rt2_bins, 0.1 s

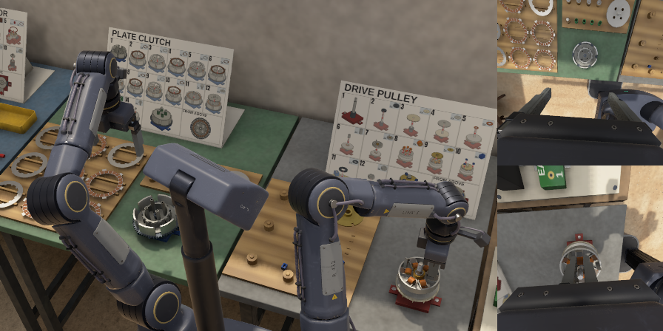R 387 -358 126, 0 0 -100, -100 -2 0, 12. L 323 391 357, 0 0 -100, 0 -100 0, 110. Base. Camera -654 -397 1432, 65 30 -70, 37 -93 -6

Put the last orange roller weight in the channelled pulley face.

0 129 127 124 128 129 130 255 128 128 128 128 128 128 0 128 128 128
